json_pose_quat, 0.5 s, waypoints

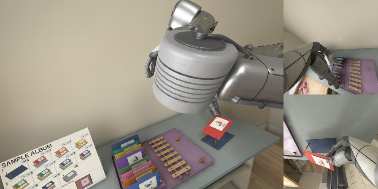R 415 -277 123, -38 91 -16, -11 -22 -97, 0, tips 18 45 135, 24 59 135, 6 58 135, -11 53 132. L 609 58 525, 0 0 -100, -100 0 0, 104, tips 9 10 133, 25 -112 135, 6 -113 135, -11 -113 131. Base. Camera 379 609 690, 51 -77 -38, -86 -48 -18
{"right": {"position": [0.415, -0.277, 0.123], "rotation": [0.621, -0.758, -0.078, 0.183], "gripper": 0.000, "thumb": [0.018, 0.045, 0.135], "index": [0.024, 0.059, 0.135], "middle": [0.006, 0.058, 0.135], "ring": [-0.011, 0.053, 0.132]}, "left": {"position": [0.609, 0.058, 0.525], "rotation": [0.000, 0.707, -0.707, -0.001], "gripper": 0.104, "thumb": [0.009, 0.010, 0.133], "index": [0.025, -0.112, 0.135], "middle": [0.006, -0.113, 0.135], "ring": [-0.011, -0.113, 0.131]}, "base": [0.000, 0.000, 0.000]}

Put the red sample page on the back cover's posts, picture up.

{"right": {"position": [0.412, -0.278, 0.112], "rotation": [0.621, -0.757, -0.075, 0.187], "thumb": [0.015, 0.063, 0.128], "index": [0.023, 0.048, 0.131], "middle": [0.006, 0.052, 0.132], "ring": [-0.011, 0.052, 0.131]}}
